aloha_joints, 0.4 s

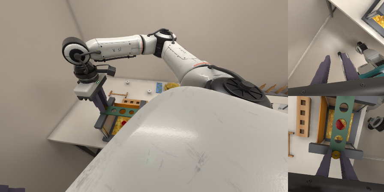R joints 93 47 -86 111 -86 95 -142, 426 -199 192, 0 -1 -100, -43 90 -1, 25. L joints 111 36 -89 121 111 -93 -114, 339 109 268, 0 0 -100, -34 -94 0, 35. Torso joints 388. Base. Head -57 46. Camera 114 -67 558, 38 -58 -72, -84 -55 0
[1.934, 0.622, -1.554, 2.105, 1.938, -1.617, -1.994, 0.27, 1.617, 0.826, -1.503, 1.929, -1.509, 1.659, -2.485, 0.20, 0.388, 0.000, 0.000, 0.000, -0.994, 0.804]

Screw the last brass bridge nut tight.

[1.930, 0.623, -1.557, 2.107, 1.933, -1.613, -1.993, 0.27, 1.616, 0.826, -1.509, 1.928, -1.510, 1.654, -2.183, 0.00, 0.390, 0.000, 0.000, 0.000, -0.993, 0.803]
